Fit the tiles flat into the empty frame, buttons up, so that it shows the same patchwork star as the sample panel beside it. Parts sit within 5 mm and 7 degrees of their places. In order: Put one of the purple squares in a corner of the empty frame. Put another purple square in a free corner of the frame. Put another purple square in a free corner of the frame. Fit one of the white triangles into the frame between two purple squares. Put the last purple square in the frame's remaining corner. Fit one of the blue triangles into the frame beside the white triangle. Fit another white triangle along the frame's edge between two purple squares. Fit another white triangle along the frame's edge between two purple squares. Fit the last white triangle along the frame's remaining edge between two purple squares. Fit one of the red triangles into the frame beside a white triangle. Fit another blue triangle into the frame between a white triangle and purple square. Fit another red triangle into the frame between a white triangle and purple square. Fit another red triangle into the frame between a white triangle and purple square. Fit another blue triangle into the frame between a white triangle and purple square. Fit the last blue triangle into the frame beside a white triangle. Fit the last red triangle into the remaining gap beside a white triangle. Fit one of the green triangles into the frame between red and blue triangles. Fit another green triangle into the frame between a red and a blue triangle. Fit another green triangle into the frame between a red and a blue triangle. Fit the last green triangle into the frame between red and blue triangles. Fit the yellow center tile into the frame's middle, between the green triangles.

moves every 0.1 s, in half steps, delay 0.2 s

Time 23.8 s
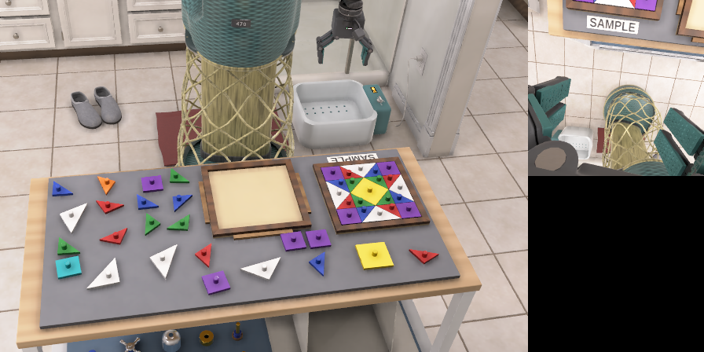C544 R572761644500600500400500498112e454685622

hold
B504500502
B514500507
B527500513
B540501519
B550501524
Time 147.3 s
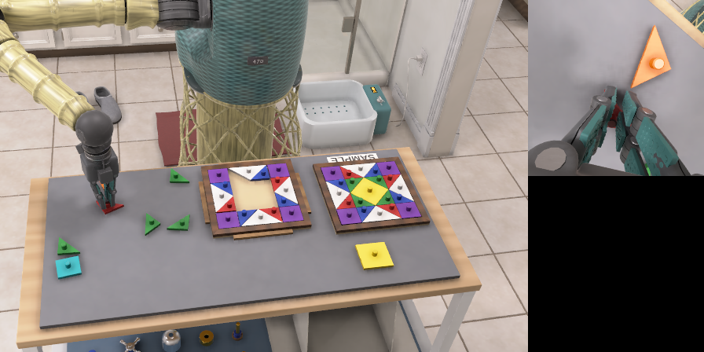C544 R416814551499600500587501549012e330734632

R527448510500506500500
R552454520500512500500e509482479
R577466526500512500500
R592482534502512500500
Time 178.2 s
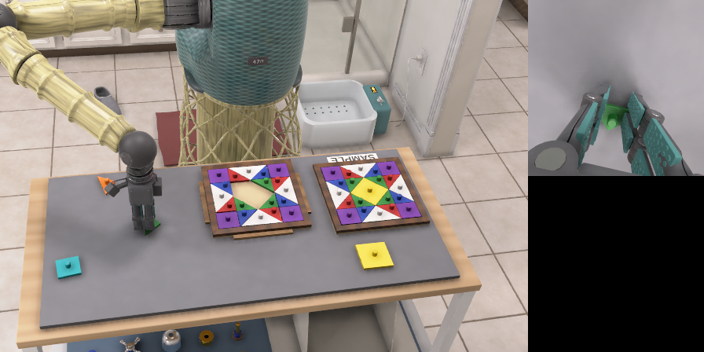C544 R445814534499600500491500600027e350721600

hold
hold
hold
hold
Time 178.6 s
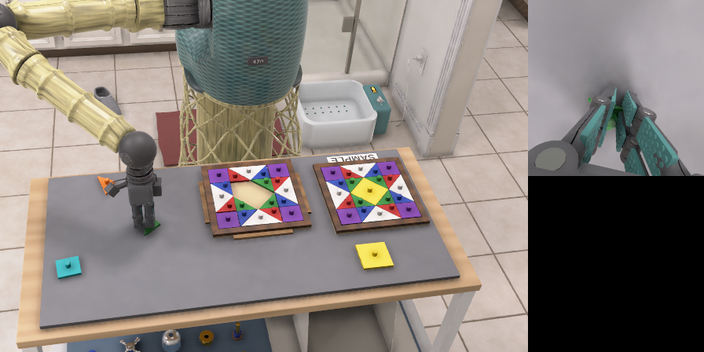C544 R445814533499600500491500600012e350721600

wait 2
R502478502
R504458503500498500500
R511448506498484500500e497490508
R519450511500468502500e502490500
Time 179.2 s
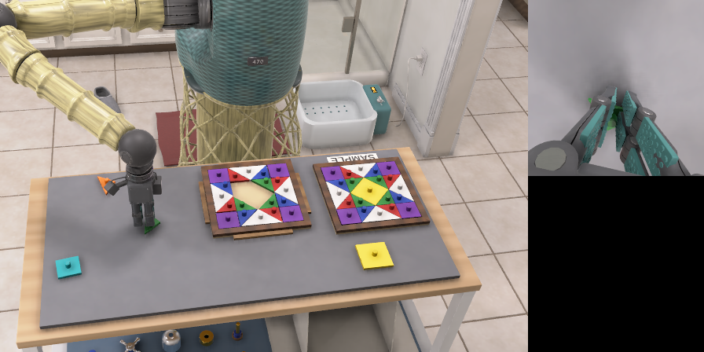C544 R445810534500600500490500600012e350719601

R528466514500462502500
R536480518500460500500
R537492520500460500500
R537496522500462500500
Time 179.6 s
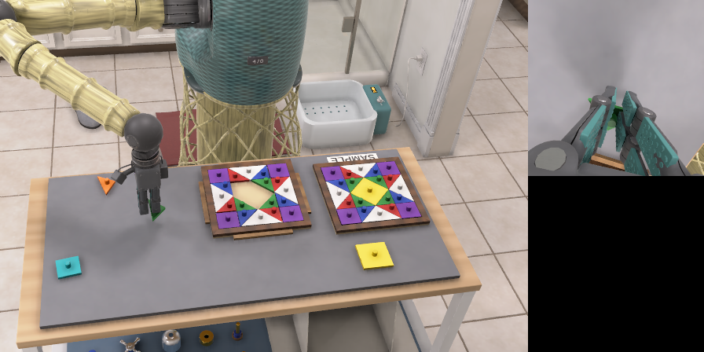C544 R450803537499600499465501594012e351717600

R537500520500462500500
R537500520500460500500
R537500520500460500500
R535498522500462500500
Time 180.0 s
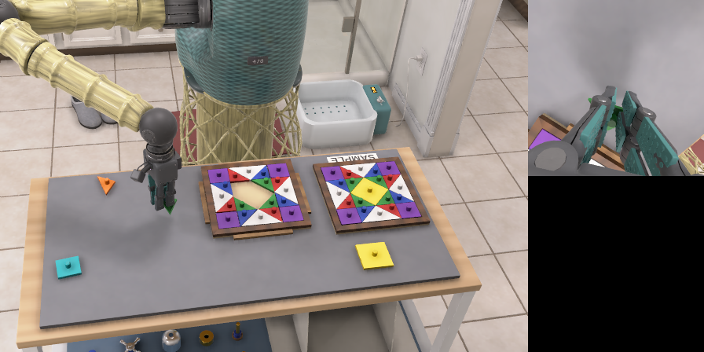C544 R458802541499600499439500579012e355715596

R535498520502462500500
R537500520502460500500
R537500520500460500500e517500480
R537500522500462498500
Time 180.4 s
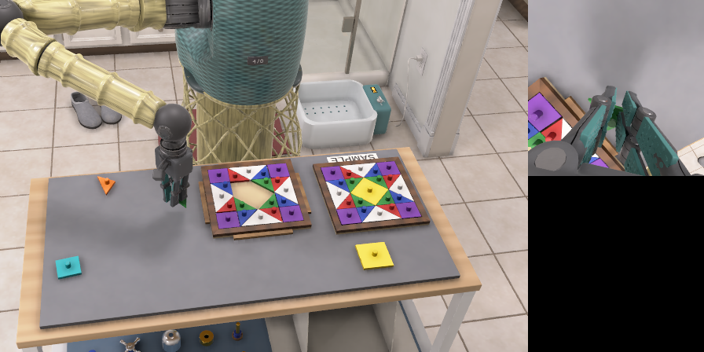C544 R466802545499600499419500558012e359713592

R535500520500462498500
R537500520500462500500
R537500520500462500500
R537500520500460500500
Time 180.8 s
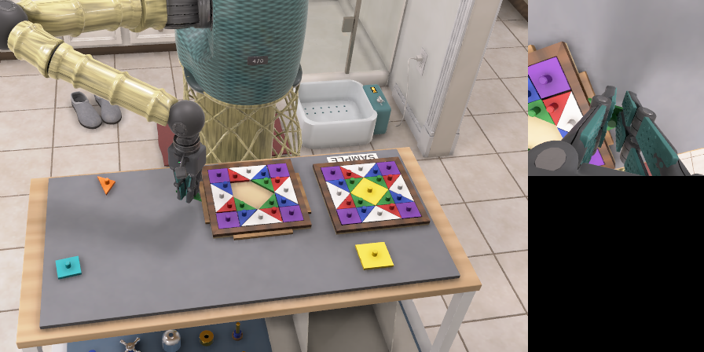C544 R473802549500600499406500533012e363712588

R535498522500460500500
R535498522500462500500
R537498520500462500500
R537500520500460500500
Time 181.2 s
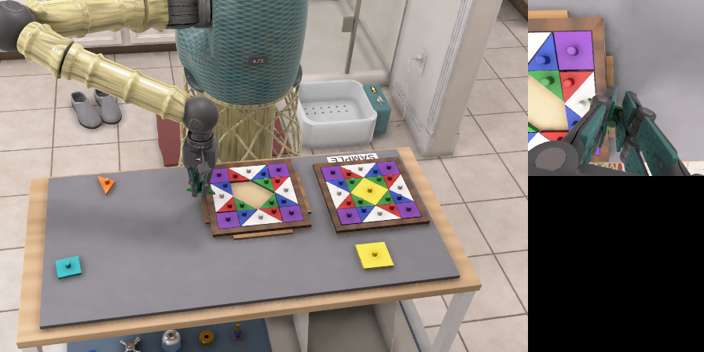C544 R481802554500600499400500504012e369710583

R537500520500460500500e528500478
R535500520500462500500
R535500520502462500500
R537498520502460500500
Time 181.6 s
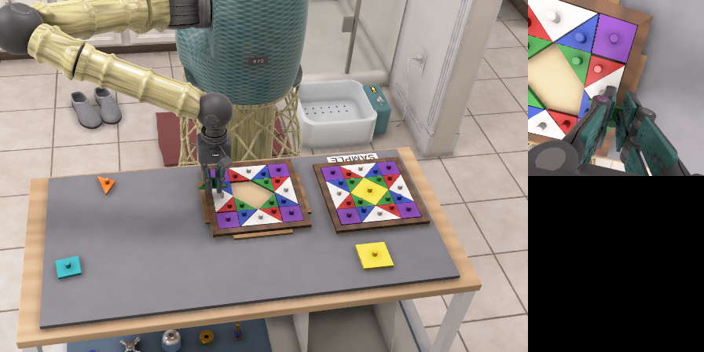C544 R489802558499600499403499475012e375709578

R537500520500462500500
R537500520500462500500
R535500520500462498500
R535500520500460498500
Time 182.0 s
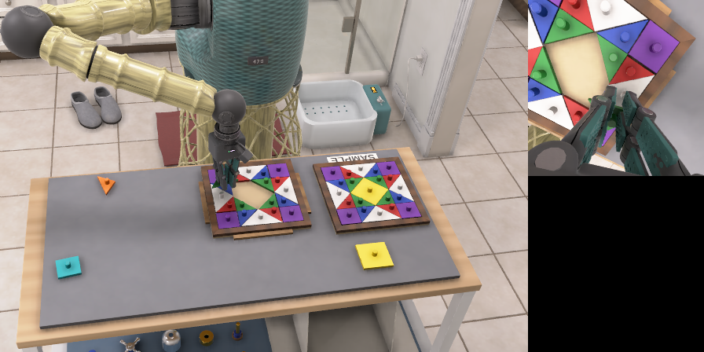C544 R497803562499600499414499448012e382708574

R533502519500460500500
R533508519500462500500e534506479
R528516514500466500500e527514480
R519520511500470500500
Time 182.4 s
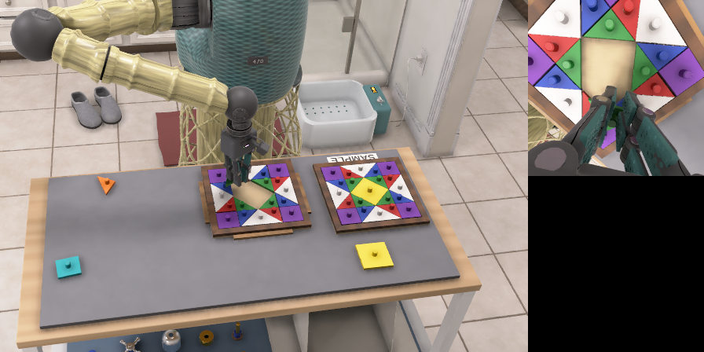C544 R504803567500600499433499426012e389708569

R509512505500480500500
hold
hold
hold
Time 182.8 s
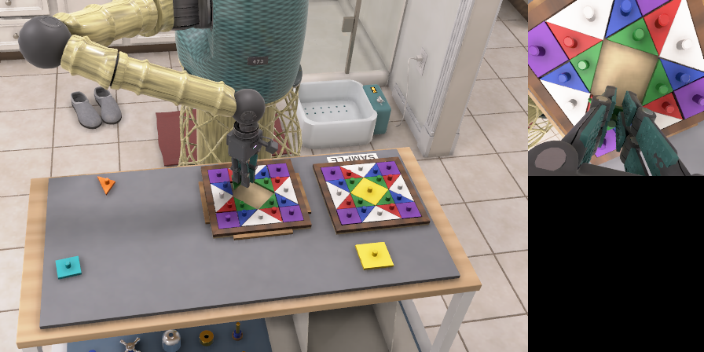C544 R507806568500600499445499416012e392709567

R500512500
R500524500
R500528500
R498524500
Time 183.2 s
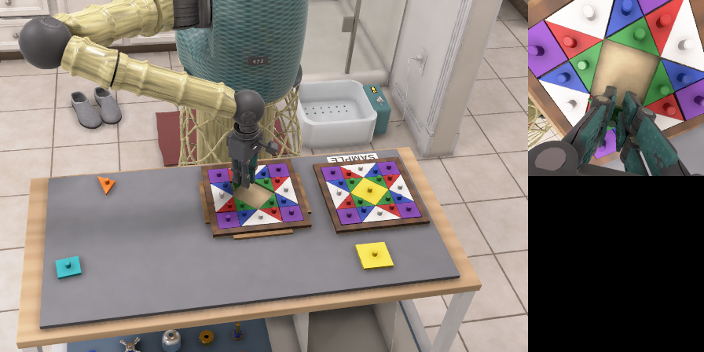C544 R507809568500600499445499417012e393710567

R498516502
R500508502
R500504502
hold
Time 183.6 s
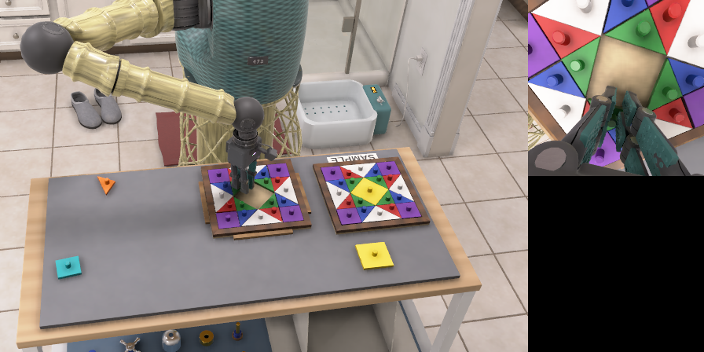C544 R506812568500600499445499417012e393712566

R500500502
hold
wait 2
R500500500500500500510
R500500500500500500507
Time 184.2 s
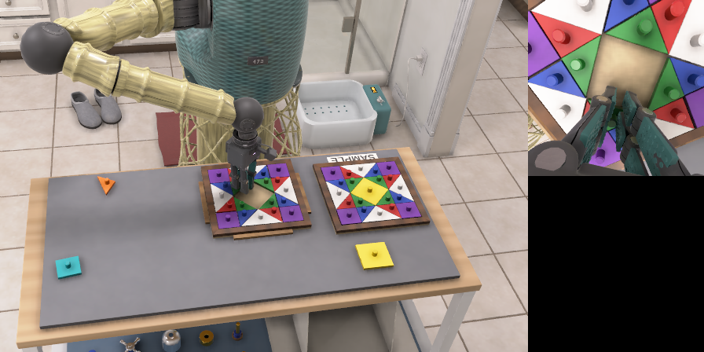C544 R506813568500600499445499417012e393712566

hold
hold
R502488500
R502468500
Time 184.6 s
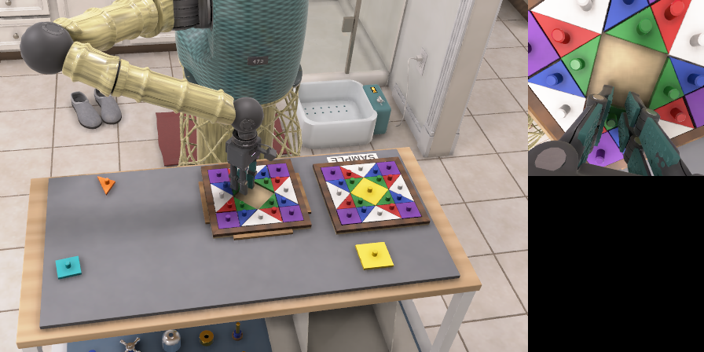C544 R506813568500600499445499417019e393712566

R513460492500504500500
R534466479500512500500
R556480462500516500521
R577490449500518500500e574500467
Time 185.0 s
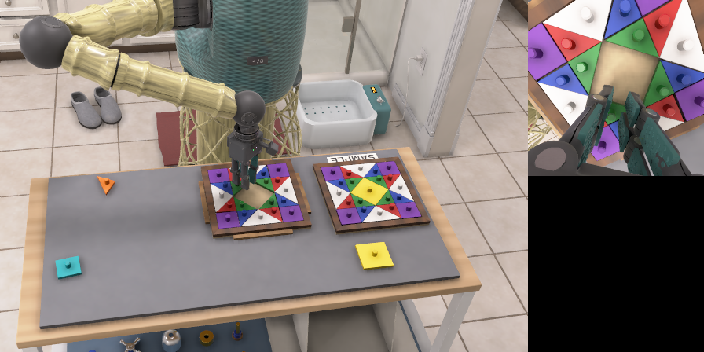C544 R509806566500600499442499419019e395708566

R588494443500518500500
R590498441500518500500
R590498441498518500500
R588500443498518500500
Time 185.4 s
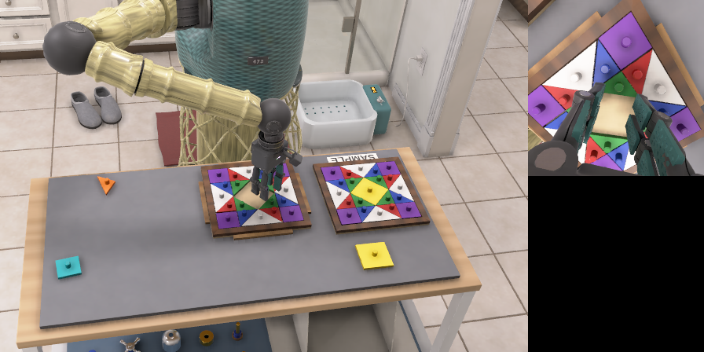C544 R527804555499600500431500427040e412708559

R588502441498518498500
R590502441500518498500
R590500441498518498500
R590500441498518500500
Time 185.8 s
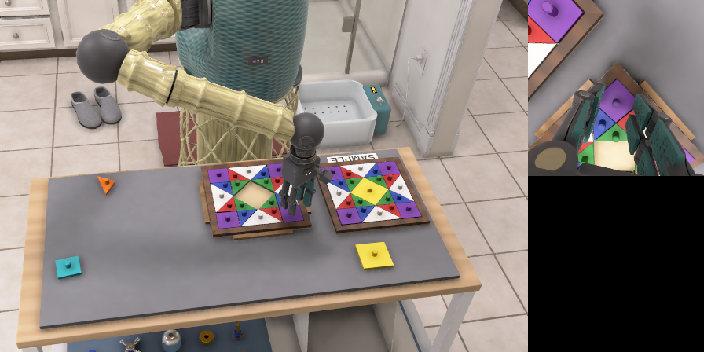C544 R546804542499600500422500437040e431709554

R588498441498518500500
R588500441498518500500
R588502441498518500500
R590500439498518500500
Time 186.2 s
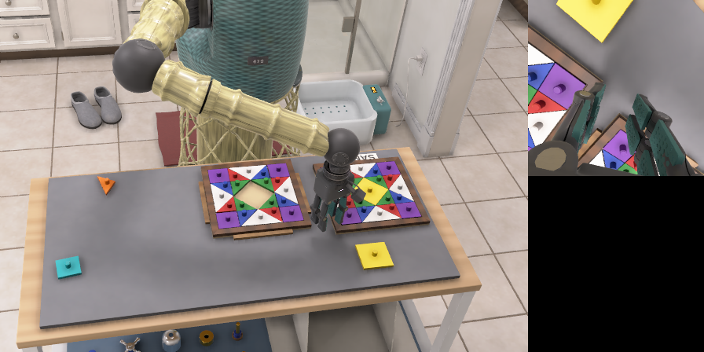C544 R565804530499600500415500448040e451712551

R588502441498518498500
R583506444498518498500
R570512452496518499500
R556518462496518499500
